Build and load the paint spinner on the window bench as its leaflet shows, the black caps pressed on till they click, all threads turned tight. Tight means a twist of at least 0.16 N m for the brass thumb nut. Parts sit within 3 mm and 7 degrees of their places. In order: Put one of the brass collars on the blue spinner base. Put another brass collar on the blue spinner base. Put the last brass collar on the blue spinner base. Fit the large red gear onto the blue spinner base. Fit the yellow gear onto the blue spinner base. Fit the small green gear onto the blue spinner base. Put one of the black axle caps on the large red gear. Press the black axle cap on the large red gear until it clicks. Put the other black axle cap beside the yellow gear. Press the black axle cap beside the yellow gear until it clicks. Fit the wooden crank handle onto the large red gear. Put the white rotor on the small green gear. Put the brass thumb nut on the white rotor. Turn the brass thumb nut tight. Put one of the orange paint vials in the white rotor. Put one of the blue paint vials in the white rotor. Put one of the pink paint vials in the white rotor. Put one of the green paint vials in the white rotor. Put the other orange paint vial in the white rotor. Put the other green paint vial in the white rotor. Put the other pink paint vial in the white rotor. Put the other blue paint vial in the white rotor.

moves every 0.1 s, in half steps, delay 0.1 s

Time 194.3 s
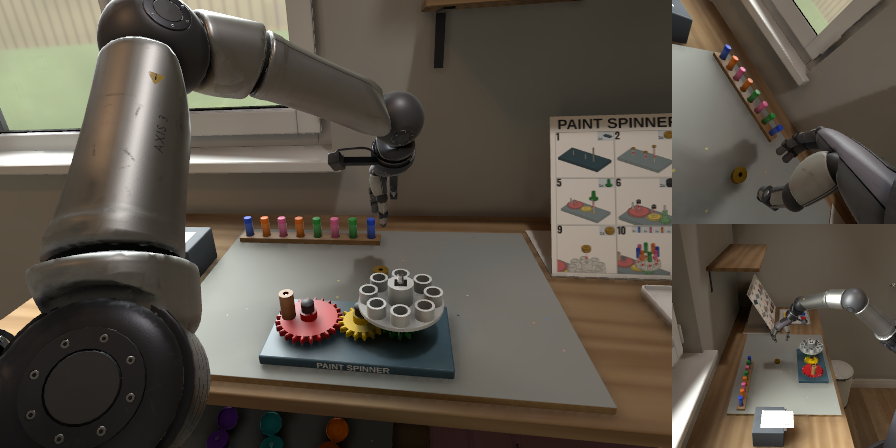C525 R519571411500600500499500600042t512512605i520566605m505566606r491534555e464499350

R508602517
R507592514
R504574509
R503558505
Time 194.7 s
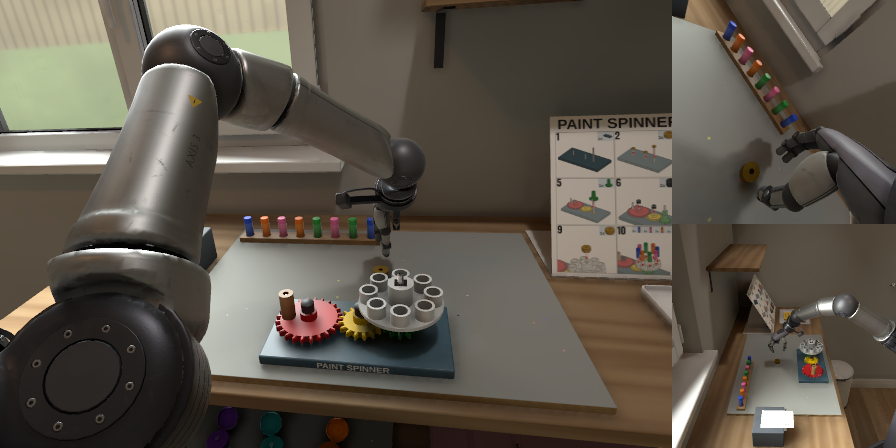C525 R521587414500600500499500600042t512512605i520566605m505566606r491534555e469506356

R500536500
hold
hold
hold
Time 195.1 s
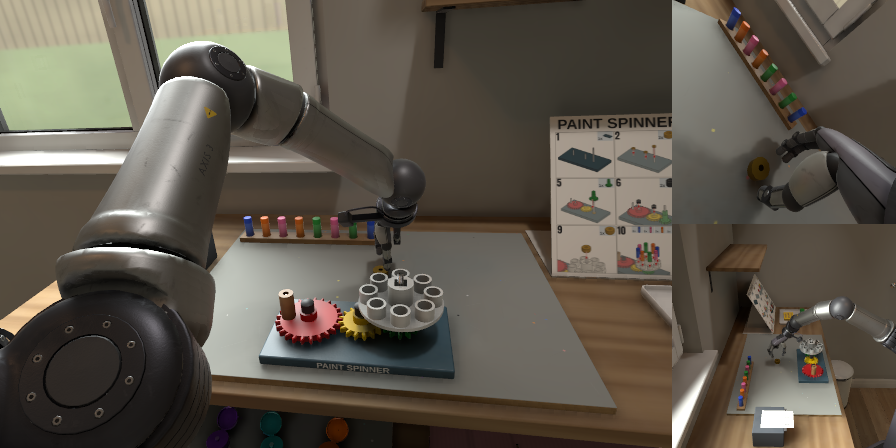C525 R521593415500600500500500600042t512512605i520566605m505566606r491534555e471510358

hold
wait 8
R495512503
R490528506500500498500
R488536505
